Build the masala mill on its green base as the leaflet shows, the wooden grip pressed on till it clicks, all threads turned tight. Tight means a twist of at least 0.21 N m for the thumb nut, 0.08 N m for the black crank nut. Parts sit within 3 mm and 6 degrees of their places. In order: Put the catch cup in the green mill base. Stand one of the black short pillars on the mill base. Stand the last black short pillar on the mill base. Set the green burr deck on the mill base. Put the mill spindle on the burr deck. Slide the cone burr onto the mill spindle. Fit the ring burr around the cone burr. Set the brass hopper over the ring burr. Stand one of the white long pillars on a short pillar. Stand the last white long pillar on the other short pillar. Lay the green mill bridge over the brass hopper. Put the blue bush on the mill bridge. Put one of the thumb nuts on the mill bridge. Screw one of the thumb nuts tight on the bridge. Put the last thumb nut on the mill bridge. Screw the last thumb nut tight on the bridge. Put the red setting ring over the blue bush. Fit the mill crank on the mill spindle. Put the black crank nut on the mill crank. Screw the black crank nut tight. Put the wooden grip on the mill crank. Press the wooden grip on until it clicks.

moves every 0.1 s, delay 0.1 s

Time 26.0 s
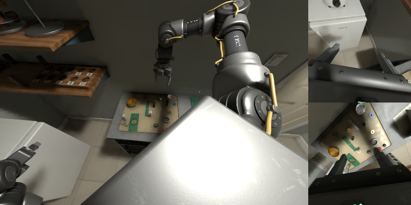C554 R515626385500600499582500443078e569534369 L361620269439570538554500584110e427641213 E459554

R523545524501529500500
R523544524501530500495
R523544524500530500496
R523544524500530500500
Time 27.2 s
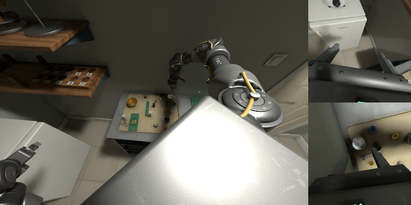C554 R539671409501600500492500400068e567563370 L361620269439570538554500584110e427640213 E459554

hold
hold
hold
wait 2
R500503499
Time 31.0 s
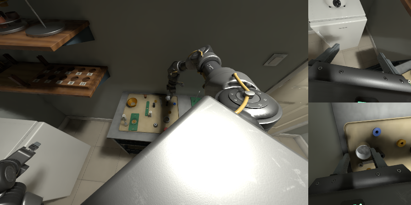C553 R537684408500600500515500401060e561571370 L361620270439569538554500584110e427641214 E459554

R495504495500480500500
R495502494500481500506
R494501494500481500500
R494501494500481500504
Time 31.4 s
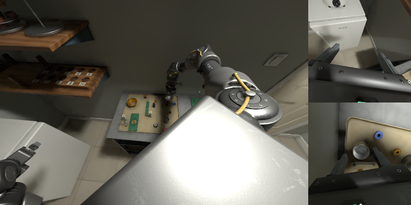C554 R535685406500600500541500409072e560570370 L361620269439570538554500584110e426640213 E459554

R496502496500483500500e501501499
R497502497500487500500e502503499
R499501498500493500500
hold
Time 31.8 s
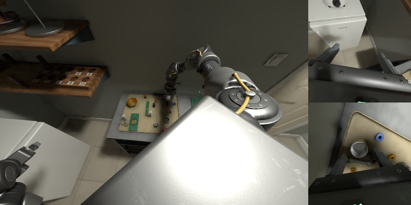C554 R533686404500600500557500418076e560570370 L360620269439570538554500584110e426640213 E459554

hold
hold
hold
R500504501
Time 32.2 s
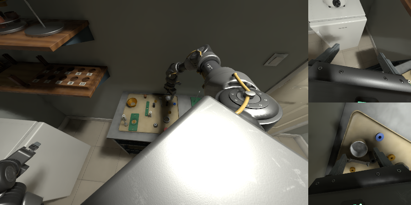C554 R533685404500600500557500418076e560570370 L361620269439570538554500584110e427640213 E459554

R500508501
R500514501
R501518501
R500520501
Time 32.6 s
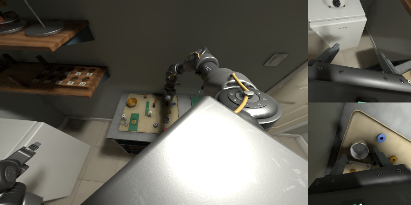C554 R533690405500600500557500418076e557574370 L361620269439570538554500584110e426640213 E459554

R500519501
R500515500
R500511500
hold
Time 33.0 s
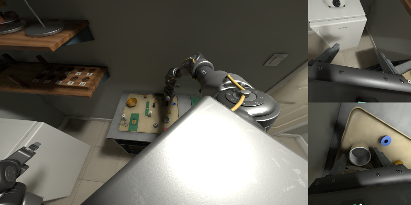C554 R533696405500600500557500418076e554580368 L361620269439570538554500584110e427640213 E459554

R500502500
hold
R500500500500500500468
hold
hold
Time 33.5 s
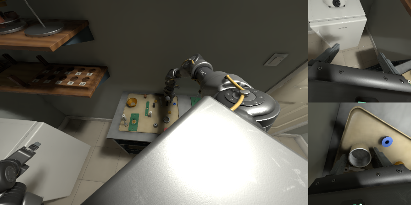C554 R533697405500600500557500418061e554580368 L361620269439570538554500584110e427640213 E459554

hold
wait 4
R500494499
R503487498500501500500
R513480494500505500500
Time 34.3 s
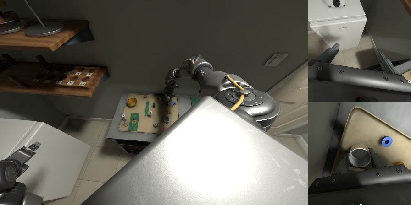C554 R533696405500600500557500418055e556578368 L361620269439570538554500584110e427640213 E459554

R526478489499510500500
R538484484499515501500
R547491480500518501500
R551496478500520500500
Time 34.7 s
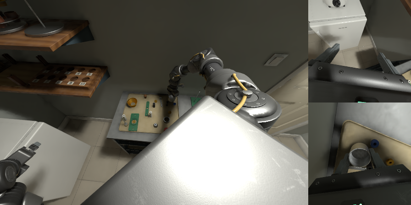C554 R544689400500600500544500410055e572572367 L361620269439570538554500584110e427641213 E459554

R551497477500520500500
R551497477500520500500
R551497477500520500500e540490483
R551496478499521500500e537489482
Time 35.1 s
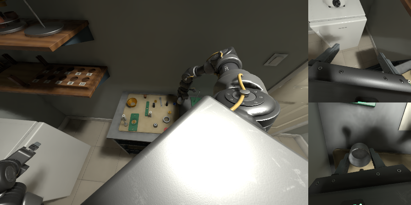C554 R565688391500600501518501402055e590568360 L361620269439570538554500584110e427640213 E459554

R550497478499520500500e533489482
R551497478500520500500e533488480
R551497479500520500500
R551497483500520500500
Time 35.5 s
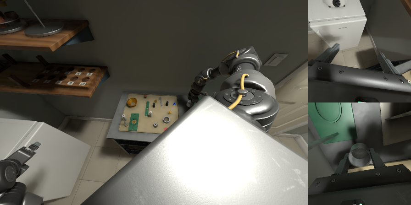C554 R585687382500600500490500401055e603563352 L361620269439570538554500584110e426641213 E459554

R551499490500519500500
R548502507500518500500
R544506523500516500500
R531508536500511500500
